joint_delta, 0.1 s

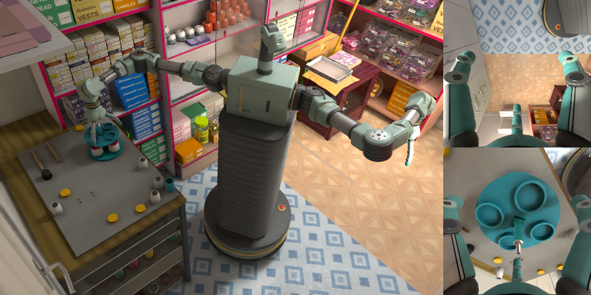R joints 56 94 -61 77 126 -104 -62, 312 -689 134, 0 0 -100, 20 98 0, 142, tips 0 -96 138, 83 47 138, -83 47 138. L joints 102 41 71 115 36 119 71, 49 606 245, 0 0 -100, 0 -100 0, 142, tips 0 82 147, 71 -41 147, -71 -41 147. Torso joints 356. Base. Camera 1296 254 1270, -67 -23 -70, -35 94 3

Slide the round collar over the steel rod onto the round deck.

R505500511501507478511500t500501500i500500500m500500500 B500500500
